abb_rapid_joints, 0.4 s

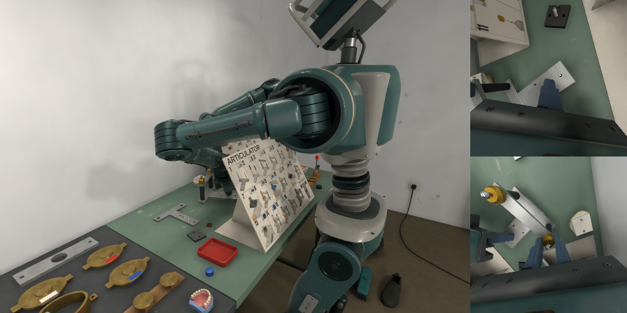R joints 92 5 -117 61 -74 68 -27, 541 -26 105, -1 -1 -100, 99 -17 0, 23. L joints 77 28 -114 100 -120 31 -33, 429 -5 33, 19 -51 -84, -82 39 -42, 0. Torso joints 485. Base. Camera -141 768 510, 54 -78 -32, -82 -57 -1
T_ROB_R: MoveAbsJ [92.0,4.5,-117.2,61.3,-74.3,68.2,-27.0], vmax, fine, tool0;
T_ROB_R: g_MoveTo 22.7;
T_ROB_L: MoveAbsJ [77.0,27.8,-114.4,100.4,-119.9,31.1,-32.5], vmax, fine, tool0;
T_ROB_L: g_MoveTo 0.0;
Set_torso [485.3];
Set_base [0.0,0.0,0.0];

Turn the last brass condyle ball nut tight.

T_ROB_R: MoveAbsJ [93.5,2.9,-121.4,60.1,-70.1,66.2,20.0], vmax, fine, tool0;
T_ROB_R: g_MoveTo 0.0;
T_ROB_L: MoveAbsJ [76.1,27.1,-114.8,99.0,-119.7,30.5,-33.0], vmax, fine, tool0;
Set_torso [486.6];
Set_base [-0.1,0.2,0.0];
